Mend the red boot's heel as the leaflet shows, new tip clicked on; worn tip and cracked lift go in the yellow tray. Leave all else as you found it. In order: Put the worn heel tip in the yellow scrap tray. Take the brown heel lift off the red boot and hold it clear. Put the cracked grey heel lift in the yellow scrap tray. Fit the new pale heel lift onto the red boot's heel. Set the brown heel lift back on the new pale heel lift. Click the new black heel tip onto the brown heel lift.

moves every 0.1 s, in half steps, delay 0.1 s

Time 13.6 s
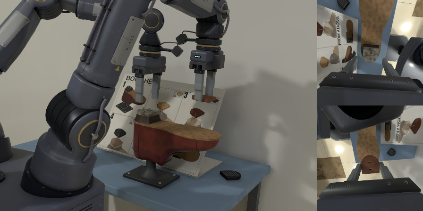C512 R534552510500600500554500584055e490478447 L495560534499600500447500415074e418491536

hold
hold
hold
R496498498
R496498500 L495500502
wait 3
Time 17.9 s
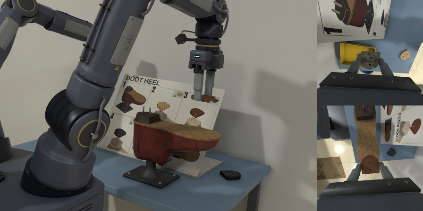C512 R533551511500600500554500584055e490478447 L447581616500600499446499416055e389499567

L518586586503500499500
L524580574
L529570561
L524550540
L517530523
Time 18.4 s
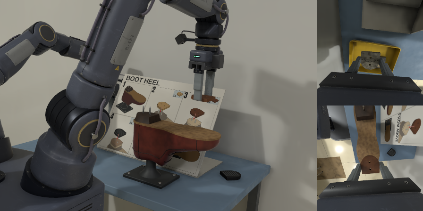C512 R533551511500600500554500584055e489478447 L453601636500600500446500416055e400522579

L509512509
hold
hold
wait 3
L501498498
hold
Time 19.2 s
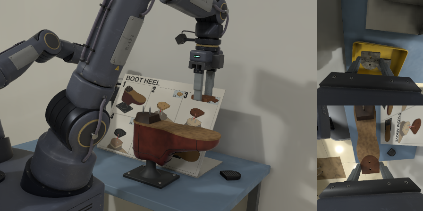C512 R533551511500600500554500584055e489478447 L454604638500600500446500416055e404528580

hold
L499498497
hold
hold
L496508498
L496522498
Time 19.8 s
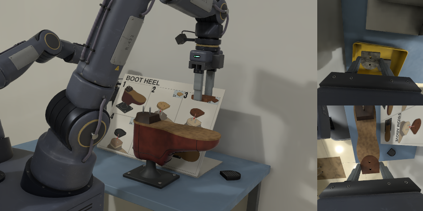C512 R533551511500600500554500584055e489478447 L455604638500600500446500416055e404528580

L496540500
L497552501
L497550501
L497540501
L497522501
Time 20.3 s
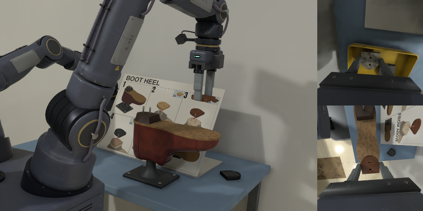C512 R533551511500600500554500584055e489478447 L454615638500600500446500416055e405533581

L498512499500500500511
hold
hold
hold
hold
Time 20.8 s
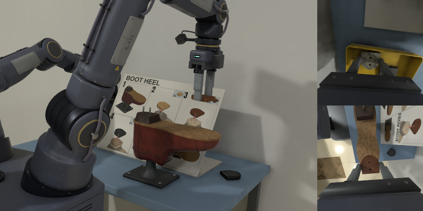C512 R533551511500600500554500584055e489478447 L454618638500600500446500416062e405535582

hold
L498496499
L497482496
L497464494500502500509
L487448482500504500500
L477442466500510500500e459436492
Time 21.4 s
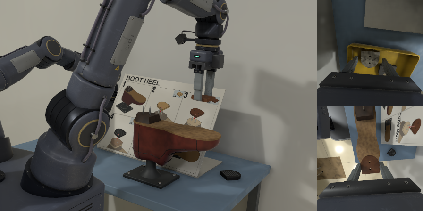C512 R533551511500600500554500584055e489478447 L454614638500600500446500416075e405533581

L461446441500520500500e439414486
L446458422500528500500e432406475
L435466405500536500500e423404466
L432474394498542499500
L431482391498546499500
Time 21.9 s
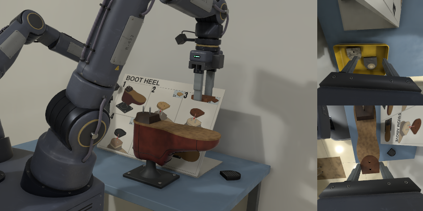C512 R533552511500600500554500584055e489478447 L444603623500600501431501428075e389511576

R498498499 L431490391499548502500
L427498389499548502500
L430506393499548502500
L428516392498546499500
L432522392498544499500
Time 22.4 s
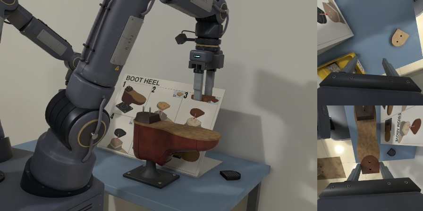C512 R533551511500600500554500584055e490478447 L426601595500600501408500462075e372494564

L436526403499536502500
L449526421499528502500
L463522442497518501500
L476516465498510499500
L489508483500504500500
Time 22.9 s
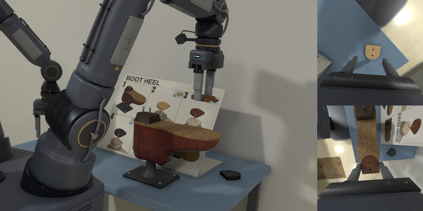C512 R533551511500600500554500584055e490478447 L412607573500600500400500490075e363489557

hold
hold
hold
hold
L498508499
L498520499
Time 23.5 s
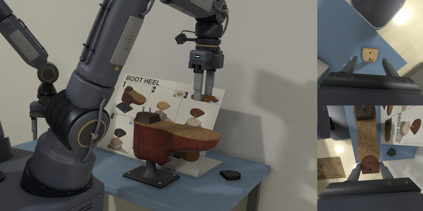C512 R533551511500600500554500584055e490478447 L411608571500600500400500492075e363488556

L498536499
L500544500
L500540500
L500528500500500500466
L498512499
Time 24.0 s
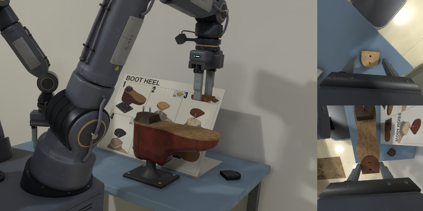C512 R533551511500600500554500584055e490478447 L411617571500600500400500492075e368493562

L498504499
hold
hold
hold
L498498499
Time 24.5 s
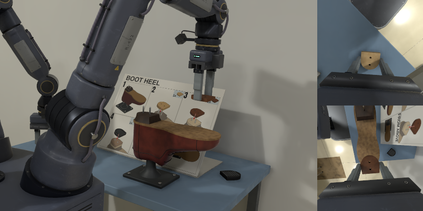C512 R533551511500600500554500584055e490478447 L411618571500600500400500492055e369494563

L501488498
L504474497
L514454491
L528438485500498500500
L548422478500494500500
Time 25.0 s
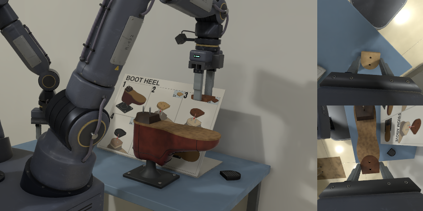C512 R533551511500600500554500584055e490478447 L413612571500600500400500492055e367491561

L563414470500490500500
L575408465500480500500
L583404462500472500500
L587406460500464500500
L588408458500460500500
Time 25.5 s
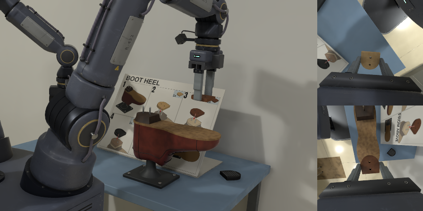C512 R533551511500600500554500584055e490478447 L430589563500600500403500476055e368484551

L590412457500458500500
L592418458498458499500
L596422455498456499500
L598426455500456500500
L604434453500458500500
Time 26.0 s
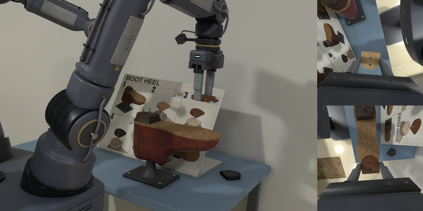C512 R533551511500600500554500584055e490478447 L455568552500600500419499441055e380482547

L607444450501460498500
L611462448501462498500
L614476447501466498500
L607498452500474500500
L592512458500484500500
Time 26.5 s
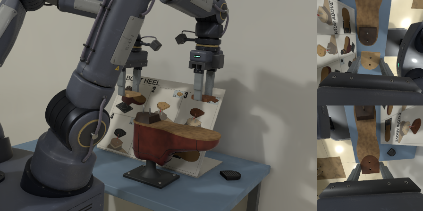C512 R533551511500600500554500584055e490478447 L483557539499600500443500418055e403486542

L562520472
L536516483
L513508493
L502502496499500497500
hold
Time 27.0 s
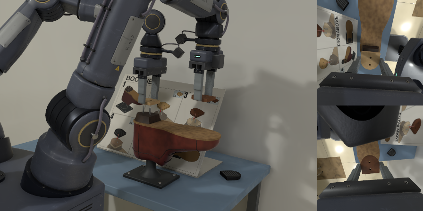C512 R533551511500600500554500584055e490478447 L496561533499600500446500416055e418493538

L497498501
hold
hold
L496498500
L495498502
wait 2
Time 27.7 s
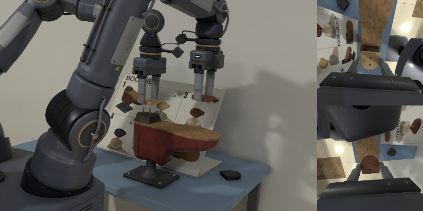C512 R533551511500600500554500584055e490478447 L495561534500600500446500416055e418492538

hold
L496502498
L497504496
L496506498
L496508498
L498510499
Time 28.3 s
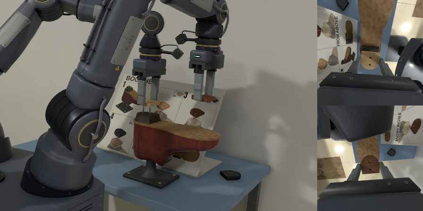C512 R533551511500600500554500584055e490478447 L495562534500600500446500416055e418492538

L498512499
L498512499
L496510498
L496510498
L497510501
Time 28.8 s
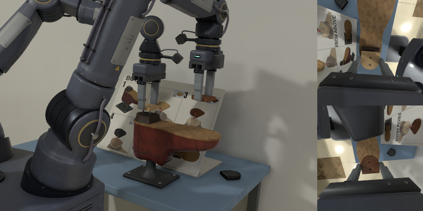C512 R533551511500600500554500584055e490478447 L495565533500600500446500416055e418493539

L497510501
L498510499
L496510498
L496510498
L497510501
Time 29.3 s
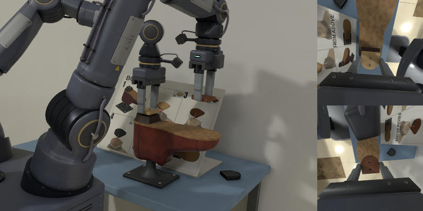C512 R533551511500600500554500584055e490478447 L495568533500600500446500416055e419494539

L498508499
hold
hold
L496500498500502500500
L496498500500502500520
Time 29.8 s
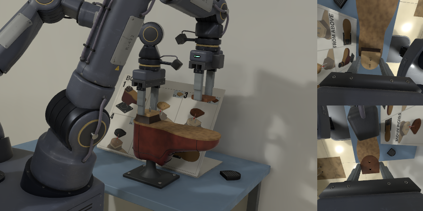C512 R533551511500600500554500584055e490478447 L495569533500600500446500416055e419494539

hold
hold
L498498499
hold
hold
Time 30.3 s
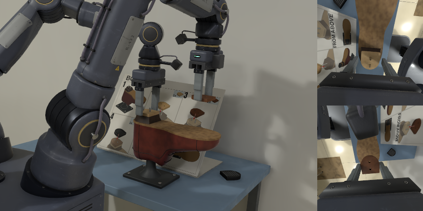C512 R533551511500600500554500584055e490478447 L495569534500600500446500416075e419494539

L498496499
L496486498
R496498500 L495472502
R486500506 L482456509
R469502515 L466448518
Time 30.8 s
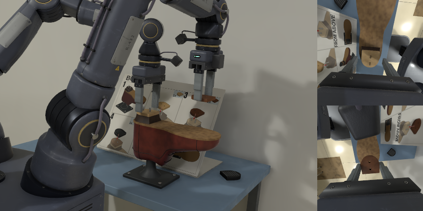C512 R533551511500600500554500584055e490478447 L495566534500600500446500416075e418493539

R446506530 L439450534
R422508545 L417458547
R400514558 L399460560
R390518562 L392462563
R393522561 L389466566
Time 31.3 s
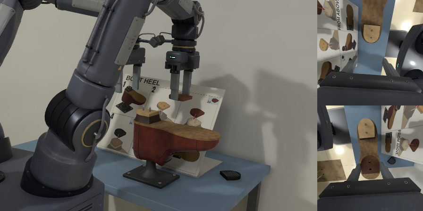C512 R515554521500600500554500584055e490478448 L476554545500600500446500416075e401485542

R402524557 L390474564
R423524543 L399486560
R444524529 L409496554
R472514515 L436504536
L458506523
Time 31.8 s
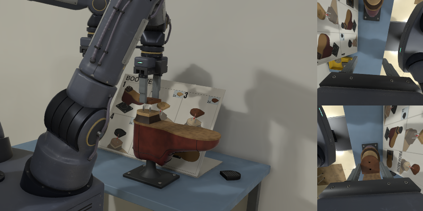C512 R496561533500600500554500584055e492479457 L451550560500600500446500416075e377480542

L480504508
hold
hold
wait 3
L501498498
hold
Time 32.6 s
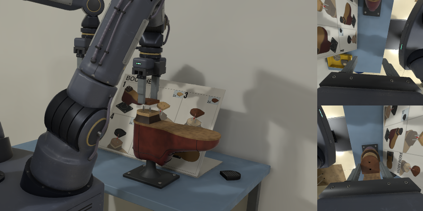C512 R495561533500600500554500584055e492479458 L447551562500600500446500416075e373479541

hold
hold
R498500499
R498504499
R501508498
R501510498
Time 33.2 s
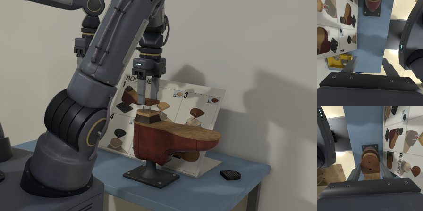C512 R495562533500600500554500584055e492479458 L448551562500600500446500416075e373479541

R499510497
R498510499
R498510499
R498510499
R499510497
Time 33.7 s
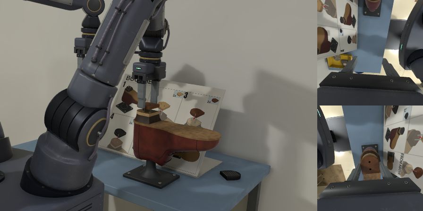C512 R495565533500600500554500584055e493479459 L448551562500600500446500416075e373479541

R499512497
R498512499
R498510499
hold
hold
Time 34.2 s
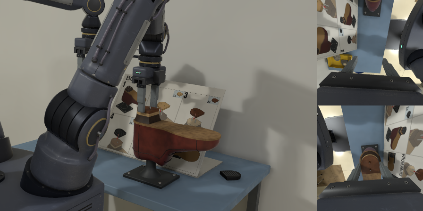C512 R495567533500600500554500584055e493479460 L448551562500600500446500416075e373479541

hold
R500498500500500500520
hold
hold
hold
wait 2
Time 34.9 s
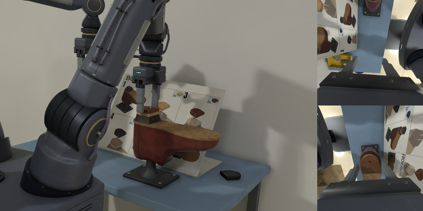C512 R496567533500600500554500584074e493479461 L448551562500600500446500416075e373479541

R499496497
R499488497
R504476497500502500500
R517466498500510500500
R535460494500520500500
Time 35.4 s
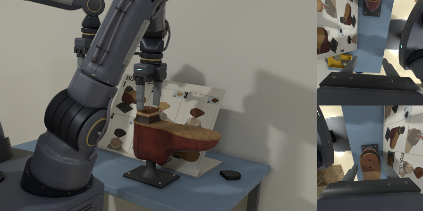C512 R496564533500600500555500584075e493479460 L448551562500600500446500416075e373479541

R561462487500536500500
R584468481500550500500
R599476480500562500500
R608482480500570500500
R610490481498576499500
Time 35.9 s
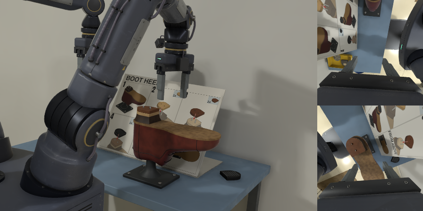C512 R516556530500600500583500555075e493479457 L448551562500600500446500416075e373479541

R610500483498582499500
R609512487499586497500
R605526490501586498500
R598542498501586498500
R593558504501588498500
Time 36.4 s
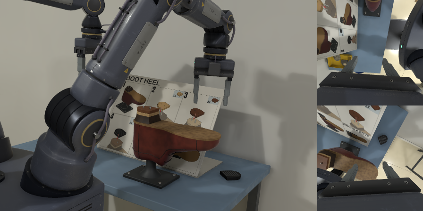C512 R544559526500600500599500485075e499483463 L448551562500600500446500416075e373479541

R579574512500586500500
R567586519501584498500
R550594524501580498500
R535598528501574498500
R524604531500570500500
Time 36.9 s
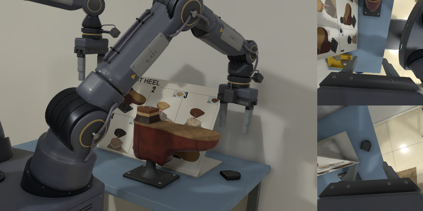C512 R562580531500600500562500422075e510492477 L448551562500600500446500416075e373479541

R516600533501560498500e530556554
R507592533501544498500e525552547
R501580528501526498500e520546540
R499558520
R499534511
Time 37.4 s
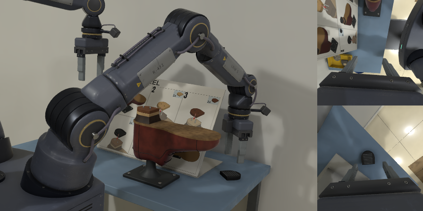C512 R565604539500600500527500404075e516506490 L448551562500600500446500416075e373479541

R497514505
R497504501500500500500
hold
hold
R498496499
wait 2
R498496499
hold
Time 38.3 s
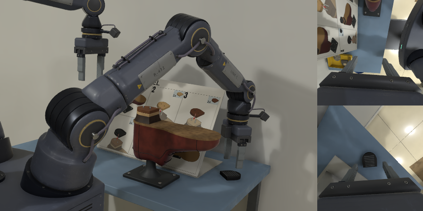C512 R565607540500600500527500404075e517508492 L448551562500600500446500416075e373479541

hold
hold
R498504499
R498512499
R497524501
R497532501
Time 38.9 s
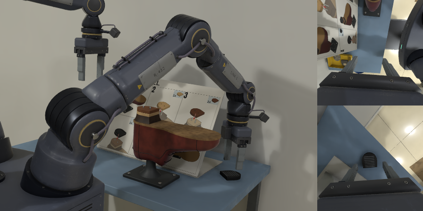C512 R565609540500600500527500404075e518509492 L448551562500600500446500416075e373479541

R497538501
R497536501
R497528501
R497518501501498498466
hold
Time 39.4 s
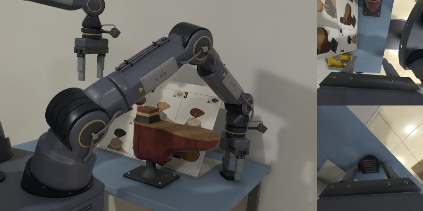C512 R565618540500600500527500404075e520513495 L448551562500600500446500416075e373479541

hold
R498498499
hold
hold
R498496499
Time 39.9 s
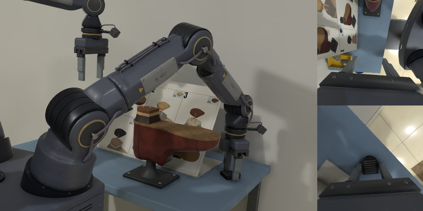C512 R565618540501600500527500404050e520514495 L448551562500600500446500416075e373479541

R498488499
R499474497
R498452495
R497430492500498500500
R496410486500486500500
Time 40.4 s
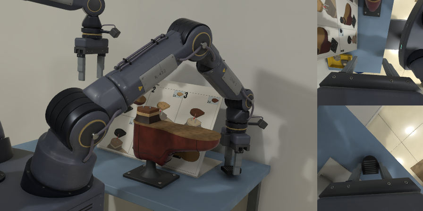C512 R565612540501600500527500404050e519511493 L448551562500600500446500416075e373479541

R494400481500472500500
R487388477500456500500
R481384476499442502500
R472382476499430502500
R465388477500424500500
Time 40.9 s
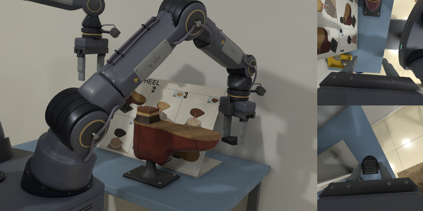C512 R562585535500600500559500419050e513498483 L448551562500600500446500416075e373479541

R451390477500418500500
R440398477498416499500
R423408480498414499500
R408422481499414502500
R394442487499412502500
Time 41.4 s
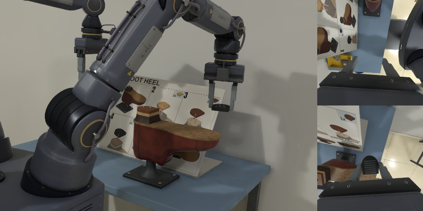C512 R547560530501600500598499479050e503486468 L448551562500600500446500416075e373479541

R387460492500412500500
R383482499500416500500
R380498505499418502500
R379514511499422502500
R383522513500428500500
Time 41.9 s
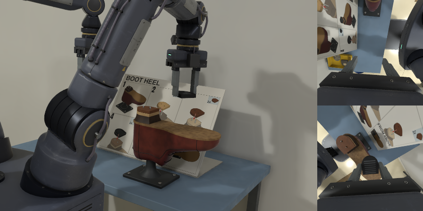C512 R519554529500600500586500552050e494480457 L448551562500600500446500416075e373479541

R394528517500440500500
R413528515500454500500
R436524514499468502500
R460514508500482500500
R483506502500492500500
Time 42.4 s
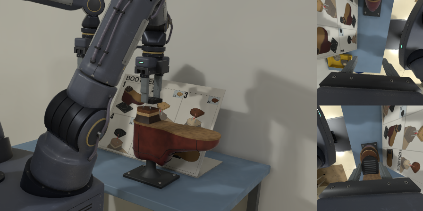C512 R497560533500600500556500583050e492479458 L448551562500600500446500416075e373479541

R494500499
hold
hold
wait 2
R500500500
hold
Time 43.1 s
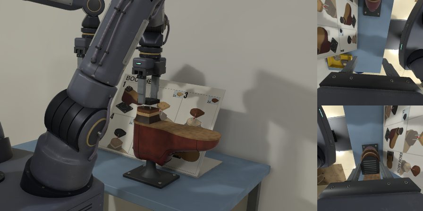C512 R495561533500600500554500584054e492479458 L448551562500600500446500416075e373479541

hold
R499500497
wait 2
R498500499502500501500
R497504501
R498508499
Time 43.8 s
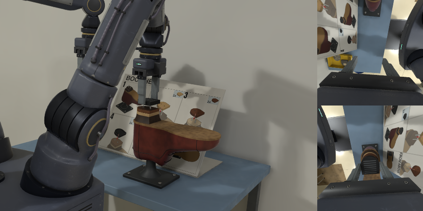C512 R495561533500600500554500584055e492479458 L448551562500600500446500416075e373479541

R498514499
R499516497
R498516499
R498514499
R498516499
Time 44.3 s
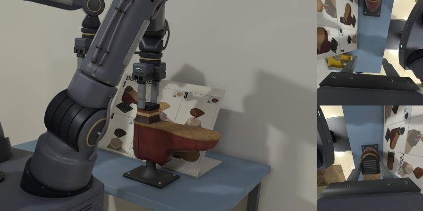C512 R495565533500600500554500584055e493479459 L448551562500600500446500416075e373479541

R499524497
R499530497
R499534497
R499536497
R499538497
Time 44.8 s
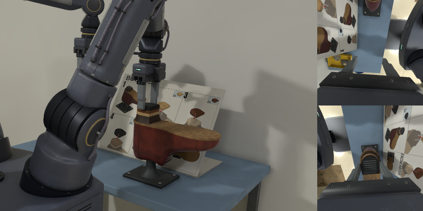C512 R495565533500600501554499584055e493479460 L447551562500600500446500416075e373479542

hold
hold
R499522497
R497514496
R497504496
